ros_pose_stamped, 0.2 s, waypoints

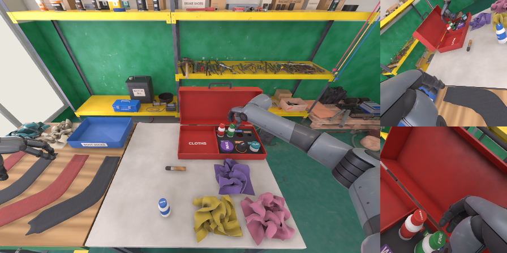R 735 -242 943, 2 3 -100, 97 25 2, 43, tips 17 17 124, 26 76 124, 6 76 125, -13 40 66. L 394 530 1056, 0 1 -100, -69 72 1, 96, tips 17 13 122, 29 -106 123, 6 -107 125, -18 -107 121. Base. Head 0 42. Camera 134 0 1462, 74 0 -67, 0 -100 0
right_pose: {position: {x: 0.7351, y: -0.2417, z: 0.9426}, orientation: {x: -0.614, y: -0.789, z: -0.017, w: 0.002}}
right_gripper: {position: 0.0427}
right_thumb: {thumb_x: 0.0167, thumb_y: 0.0170, thumb_z: 0.1239}
right_index: {index_x: 0.0262, index_y: 0.0763, index_z: 0.1245}
right_middle: {middle_x: 0.0056, middle_y: 0.0762, middle_z: 0.1247}
right_ring: {ring_x: -0.0131, ring_y: 0.0400, ring_z: 0.0664}
left_pose: {position: {x: 0.3937, y: 0.5302, z: 1.0557}, orientation: {x: -0.374, y: 0.927, z: 0.006, w: 0.002}}
left_gripper: {position: 0.0960}
left_thumb: {thumb_x: 0.0169, thumb_y: 0.0127, thumb_z: 0.1219}
left_index: {index_x: 0.0291, index_y: -0.1060, index_z: 0.1235}
left_middle: {middle_x: 0.0056, middle_y: -0.1070, middle_z: 0.1246}
left_ring: {ring_x: -0.0180, ring_y: -0.1070, ring_z: 0.1210}
base: {forward: 0.0000, left: 0.0000, turn_left: 0.000}
head: {pan: 0.001, tilt: 0.734}

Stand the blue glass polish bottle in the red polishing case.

right_pose: {position: {x: 0.7297, y: -0.2367, z: 0.9784}, orientation: {x: -0.609, y: -0.793, z: -0.008, w: -0.001}}
right_thumb: {thumb_x: 0.0168, thumb_y: 0.0170, thumb_z: 0.1240}
right_index: {index_x: 0.0266, index_y: 0.0766, index_z: 0.1245}
right_middle: {middle_x: 0.0056, middle_y: 0.0761, middle_z: 0.1247}
right_ring: {ring_x: -0.0131, ring_y: 0.0400, ring_z: 0.0665}
left_pose: {position: {x: 0.3935, y: 0.5304, z: 1.0556}, orientation: {x: -0.374, y: 0.927, z: 0.006, w: 0.002}}
left_thumb: {thumb_x: 0.0168, thumb_y: 0.0126, thumb_z: 0.1220}
left_middle: {middle_x: 0.0056, middle_y: -0.1069, middle_z: 0.1246}
base: {forward: -0.0001, left: 0.0000, turn_left: 0.000}
head: {pan: -0.001, tilt: 0.734}
